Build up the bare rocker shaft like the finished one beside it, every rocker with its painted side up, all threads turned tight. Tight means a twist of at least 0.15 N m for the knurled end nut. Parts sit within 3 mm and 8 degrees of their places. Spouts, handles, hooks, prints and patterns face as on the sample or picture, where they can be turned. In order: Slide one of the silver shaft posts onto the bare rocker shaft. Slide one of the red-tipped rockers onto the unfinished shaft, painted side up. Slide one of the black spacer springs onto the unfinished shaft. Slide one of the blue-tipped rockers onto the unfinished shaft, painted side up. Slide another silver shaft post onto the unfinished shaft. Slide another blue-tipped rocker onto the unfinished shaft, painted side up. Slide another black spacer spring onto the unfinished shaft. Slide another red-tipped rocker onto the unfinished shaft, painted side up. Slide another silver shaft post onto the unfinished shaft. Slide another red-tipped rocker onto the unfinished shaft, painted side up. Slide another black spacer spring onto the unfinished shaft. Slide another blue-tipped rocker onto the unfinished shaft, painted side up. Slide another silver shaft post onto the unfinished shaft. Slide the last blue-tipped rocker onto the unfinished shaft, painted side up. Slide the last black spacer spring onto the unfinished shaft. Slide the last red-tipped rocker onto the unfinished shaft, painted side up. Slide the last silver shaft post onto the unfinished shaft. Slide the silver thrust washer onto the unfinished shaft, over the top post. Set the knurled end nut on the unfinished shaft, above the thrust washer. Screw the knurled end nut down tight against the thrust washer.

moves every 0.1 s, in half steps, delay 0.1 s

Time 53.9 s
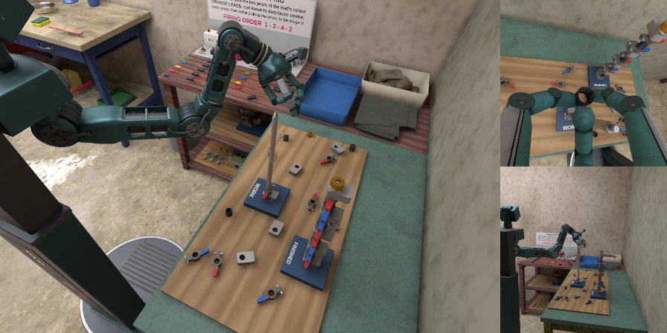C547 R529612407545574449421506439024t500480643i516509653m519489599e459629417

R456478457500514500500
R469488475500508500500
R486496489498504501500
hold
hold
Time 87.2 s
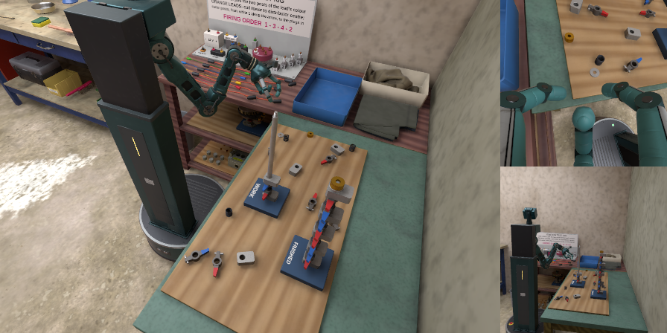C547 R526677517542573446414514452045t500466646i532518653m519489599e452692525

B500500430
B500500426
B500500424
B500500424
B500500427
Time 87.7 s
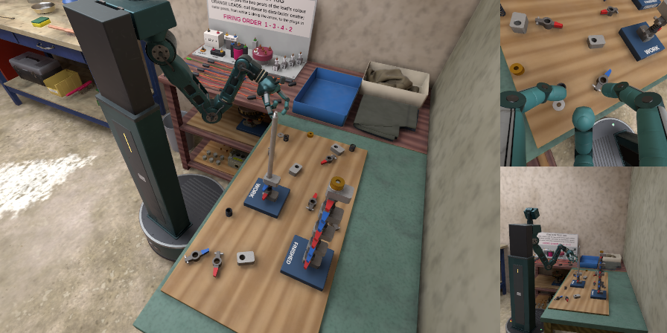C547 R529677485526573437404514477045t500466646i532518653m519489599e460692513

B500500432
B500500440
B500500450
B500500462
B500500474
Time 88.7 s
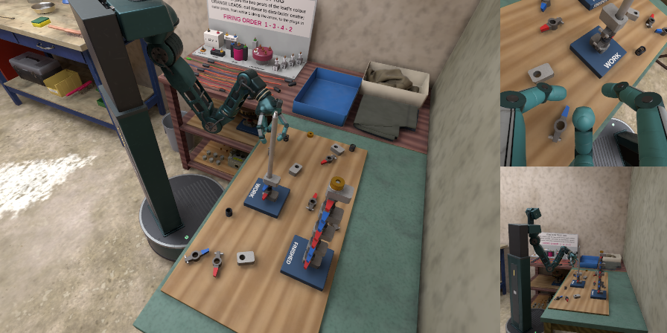C547 R521677450507573432401514506045t500466646i532518653m519489599e463692497

R499518521
R498536541499500503500
R499552559500500504500
R498558566498500505500
R497556564498500505500
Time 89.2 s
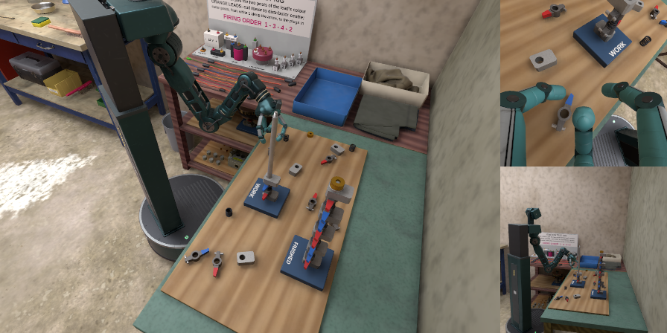C547 R521685459506573432401513506046t500465647i532518653m519489599e457695502

R498544548
R499526530501498502500
R500512513
hold
hold
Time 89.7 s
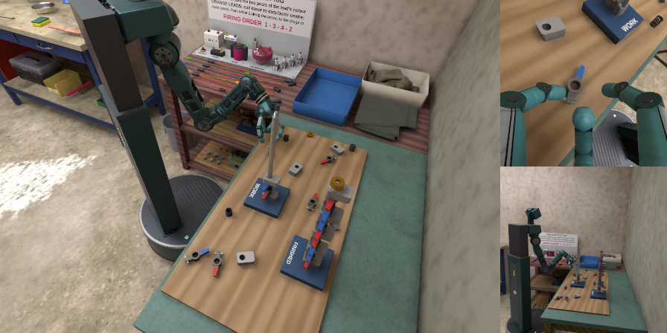C547 R521694470504573432401510505046t500465647i532518653m519489599e451697506

hold
R504504494500502500500t500501499
R509512487
R516526478500502500500t500501499
R520536474502504499500t500501499
R514538479
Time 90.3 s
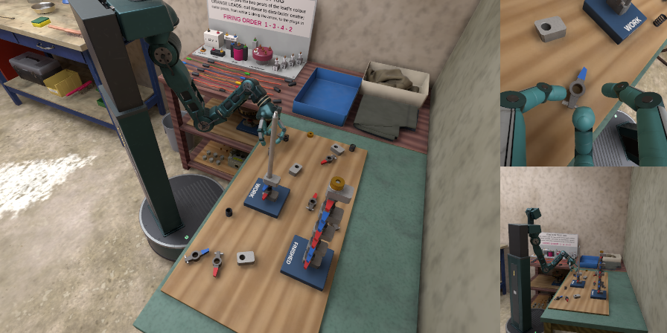C547 R523697467503573432401510506045t500466646i532518653m519489599e451697505

R507532487t500501499
R502526495500500500500
R499520498
hold
hold
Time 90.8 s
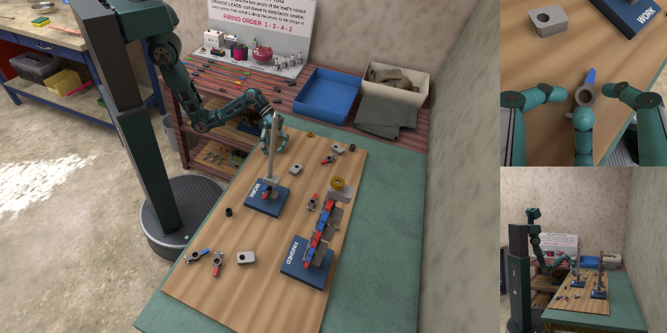C547 R524705464502574432401510508044t500467645i532518653m519489599e449698504

R500500500
hold
Rt500510499i494496500
Ri496498501
Ri496498501
Ri496498501
Ri496498501
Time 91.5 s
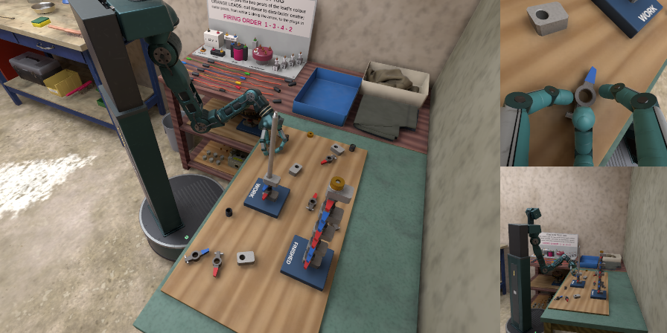C547 R524706464502574432401510508035t500476644i528516654m519489599e448698504

Ri496498501
Ri496498501
Ri495497500
Ri494497499
Ri493496499
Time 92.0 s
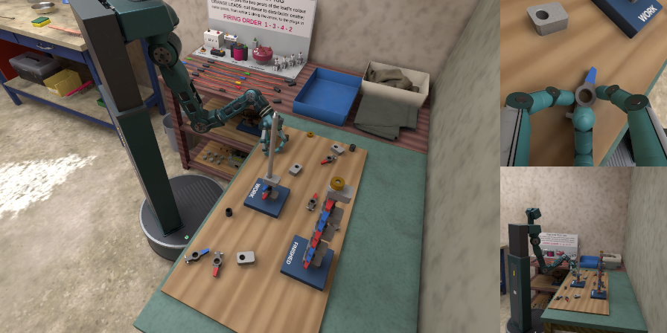C547 R524706464502574432401510508030t500477644i523513655m519489599e448698504

hold
Rt500501498i494496499
Ri493496498
R500498500
R500486500t500503498
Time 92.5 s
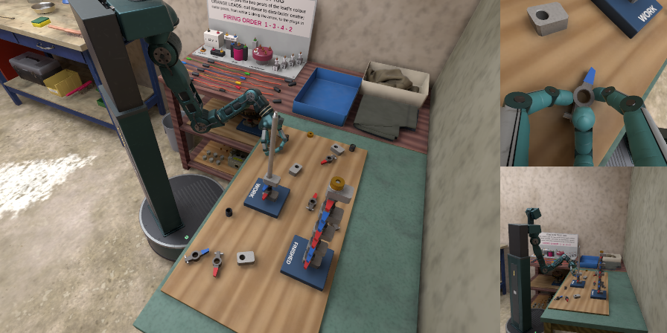C547 R524706464502574432401510508028t500476643i519511655m519489599e448698504

R501470497500502500500t500505497
R503446483500506500500
R508424467500508500500
R513410455500508500500
R514408448500508500500
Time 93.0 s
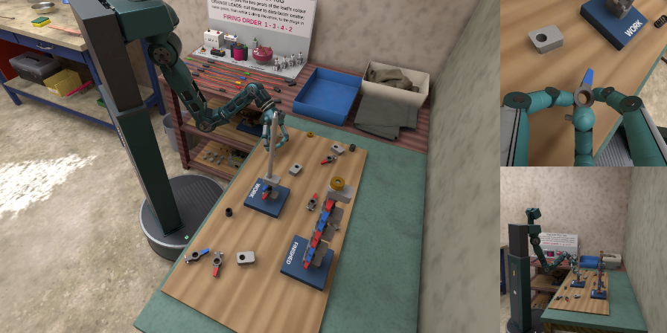C547 R525695460500574432401510511027t500477642i518511655m519489599e456695503

R516408443500506500500
R518410442500506500500
R520410443
R520410443500504500500
R520410443
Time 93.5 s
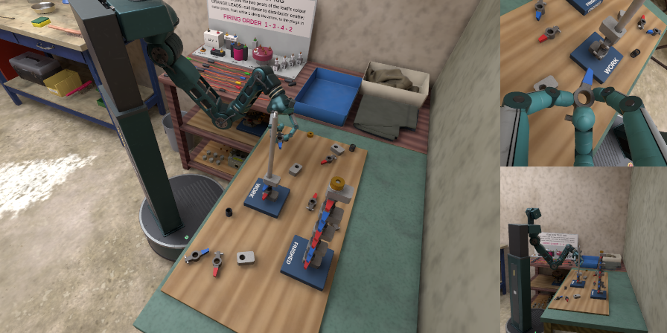C547 R529671445496574433402510517027t500477642i518511655m519489599e476683494

R520410443499502498500
R520408443499502498500
R518410442500504500500
R518410442500504500500
R513410442499504498500
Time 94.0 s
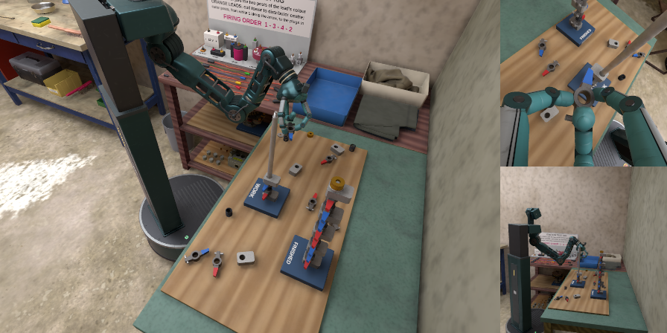C547 R535646429494574433402510520027t500477642i518511655m519489599e492664481

R508410440499506498500
R503410440500508500500
R494410440500510500500
R484414438499512498500
R473422442499516498500
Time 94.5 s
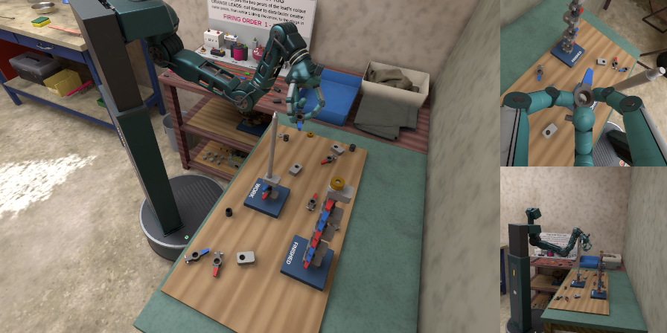C547 R536622413489574434404509527027t500477642i518511655m519489599e499640468

R465432448499520498500
R466452464497518499500
R473474478498512501500
R487490491
hold
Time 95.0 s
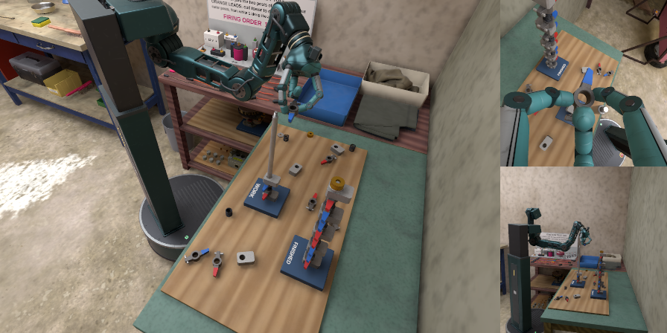C547 R528607401480574436409510541027t500477642i518511655m519489599e498625460

hold
hold
hold
R488500506
R472500512
R462504517498502501500
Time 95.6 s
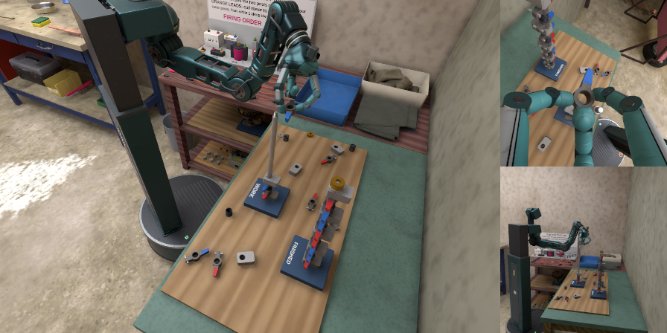C547 R525607401479574436409510541027t500477642i518511655m519489599e498625460

R460508518497502504500
R471514514
R484522508
R493528504
R498532501
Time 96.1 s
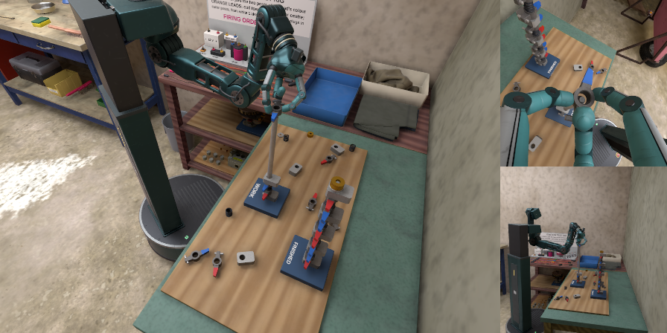C547 R518611405478573435409509541027t500477642i518511655m519489599e497632460

R500540500
R500550500498502501500
R500572500498506501500
R502592499500510500500
R502604499500510500500t500500503
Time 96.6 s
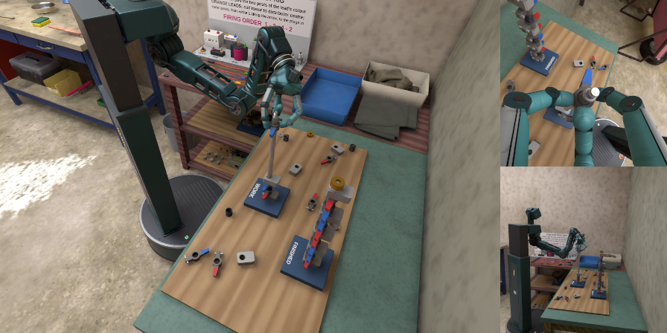C547 R518626405476572435411509544027t500478641i518511655m519489599e494644463

R501606502500510500500
R501606502500510500500t500501503
R502606499500510500500
R502608499500510500500t500504498
R502604499500510500500t500503498
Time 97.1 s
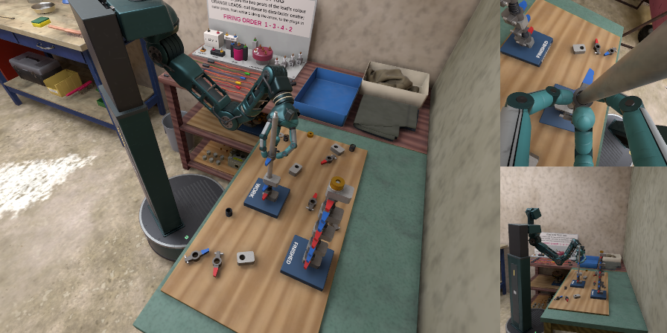C547 R518655405469572438415509553027t500476645i518510655m519489599e486664469

R502590499500508500500
R501572502500506500500
R501550502
R500528500
R500510500
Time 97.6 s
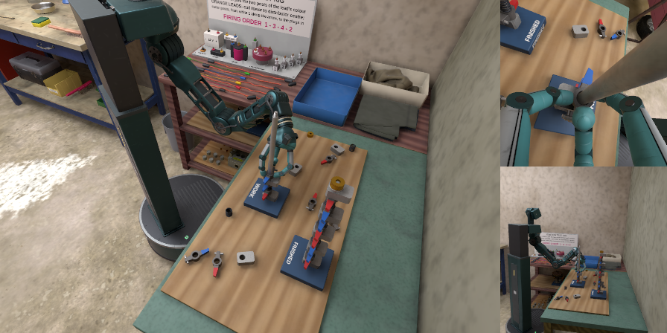C547 R518674405466572440419509557027t500477644i518511655m519489599e479675474

hold
R500504500
hold
Rt500493501i504503499
Rt500491501
Rt500493500
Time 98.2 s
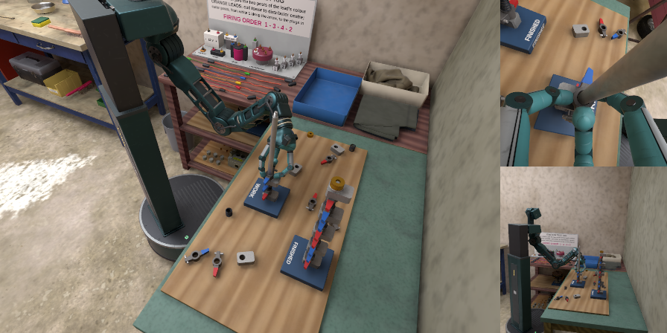C547 R518675405466572440418509557030t500474644i520511655m519489599e478676475

Rt500494499i504502499
Ri504502499
Rt500500498i505503499
Rt500504500i506503500
Rt500504501
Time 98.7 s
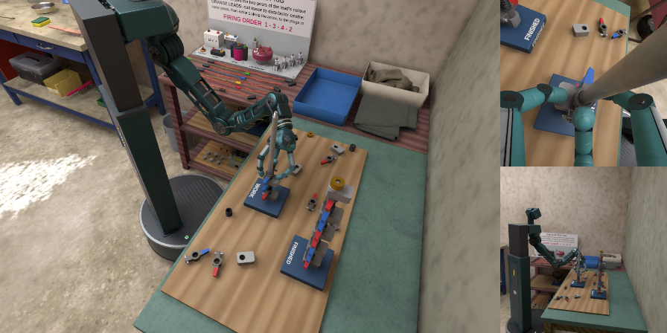C547 R518675405466572440418509557039t500468643i526515653m519489599e478676475

Ri503502500
Rt500503500
Rt500504499
Rt500505498
Rt500502498
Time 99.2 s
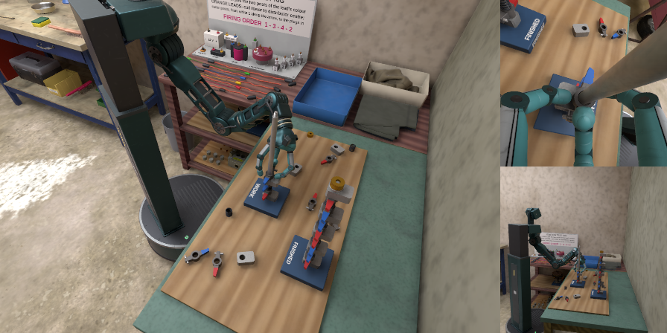C547 R518675405466572440418509557038t500474643i530517653m519489599e478676475

R500498500t500497503
R500486500500498500500t500495504i500500499
R502476508500494500500
R509474536502486499500t500498502
R516478568502476499500t500498501
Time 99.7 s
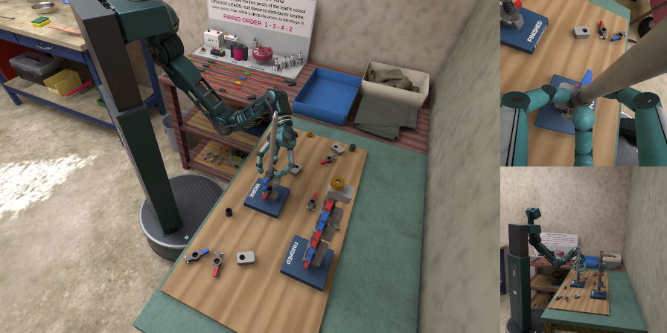C547 R519672406468573439417509555040t500471646i530517652m519489599e479675474

R518496589501470502500t500499501
R518514598501468502500
R517524599500466500500
R514530598500466500500
R513532597501466502500
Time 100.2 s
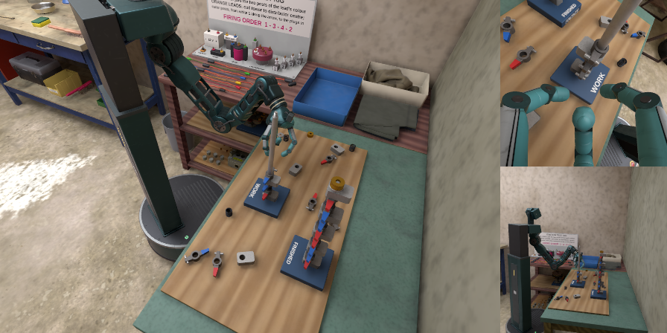C547 R525674431487573432404509528041t500470647i530517652m519489599e475682486

R513532597503466501500
R514534598503466501500
R514534598501466502500
R513534597501466502500
R513534597502466499500
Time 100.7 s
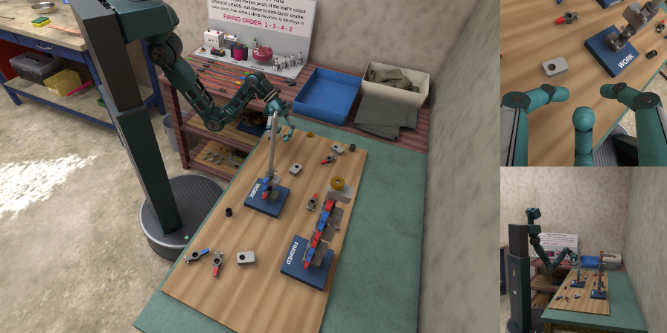C547 R529683457508573432400507496041t500470647i530517652m519489599e465691499

R515534596502466499500
R515532596501466502500
R514530589501466502500
R514528580502470499500
R510522560502478499500
